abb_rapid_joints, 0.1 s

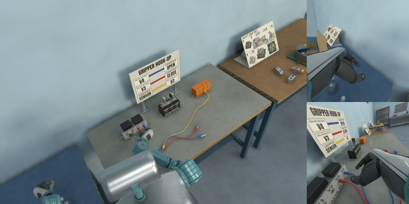R joints 29 13 -31 116 -38 -104 122, 546 -248 135, 81 -2 -59, -2 -100 0, 16, tips 15 25 124, 15 68 125, 7 44 74. L joints 18 43 6 133 17 -85 102, 522 373 229, 74 -35 -57, -43 -90 0, 15, tips 15 -26 124, 15 -68 125, 6 -43 74. Torso joints 318. Base. Camera -296 32 1301, 63 -29 -72, -54 -83 -14
T_ROB_R: MoveAbsJ [29.2,13.1,-31.1,116.2,-37.7,-104.3,122.4], vmax, fine, tool0;
T_ROB_R: g_MoveTo 15.6;
T_ROB_R: Set_thumb [14.6,25.4,124.0];
T_ROB_R: Set_index [15.0,68.1,125.3];
T_ROB_R: Set_middle [6.7,43.8,73.6];
T_ROB_L: MoveAbsJ [18.5,42.7,5.5,132.6,17.2,-84.5,102.0], vmax, fine, tool0;
T_ROB_L: g_MoveTo 14.9;
T_ROB_L: Set_thumb [15.5,-25.8,124.0];
T_ROB_L: Set_index [14.9,-68.4,125.2];
T_ROB_L: Set_middle [6.2,-43.1,74.0];
Set_torso [318.2];
Set_base [0.0,0.0,0.0];

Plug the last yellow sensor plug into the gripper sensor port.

T_ROB_R: MoveAbsJ [29.0,13.4,-30.8,116.3,-37.3,-104.0,122.5], vmax, fine, tool0;
T_ROB_R: g_MoveTo 15.5;
T_ROB_R: Set_thumb [14.8,24.7,124.0];
T_ROB_R: Set_index [15.6,68.6,125.2];
T_ROB_R: Set_middle [6.6,43.9,73.6];
T_ROB_L: MoveAbsJ [19.0,42.6,4.9,132.8,16.9,-85.1,102.2], vmax, fine, tool0;
T_ROB_L: g_MoveTo 15.4;
T_ROB_L: Set_thumb [16.1,-26.1,124.0];
T_ROB_L: Set_index [14.7,-67.8,125.1];
T_ROB_L: Set_middle [6.6,-43.1,73.8];
Set_base [0.0,-12.3,0.0];
